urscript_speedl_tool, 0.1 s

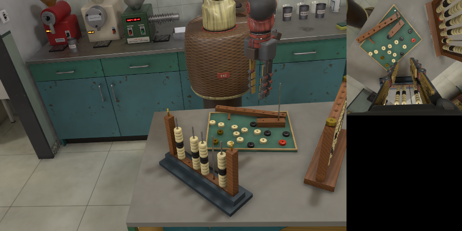R 225 526 916, 0 100 0, 64 0 -77, 36. Base. Camera 781, -7 54 84, 99 12 0

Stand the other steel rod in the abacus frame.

speedl(in_tool([0.229, -0.022, 0.012, 0.00, 0.00, 0.00]), a=5)
rq_move(185)
set_base([0.000, 0.000, 0.00])
